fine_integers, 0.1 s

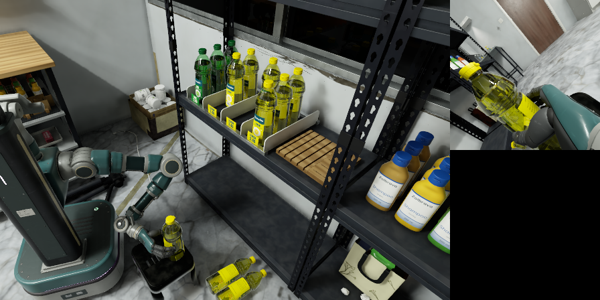R -194 -450 313, -7 -98 -17, -100 7 0, 64, tips 15 9 125, 20 87 126, 3 88 125, -14 89 122, -27 85 109. Base. Camera -889 -469 1360, 74 -22 -64, -27 -96 1
-19406,-44989,31268,12766,-13762,10740,6441,1469,853,12464,1998,8746,12575,347,8842,12514,-1364,8918,12163,-2730,8542,10940,0,0,0

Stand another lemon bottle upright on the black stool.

-19385,-45042,31334,12766,-13743,10745,6201,1416,794,12465,1994,8750,12575,341,8846,12517,-1366,8920,12163,-2761,8582,10946,-2,-8,1
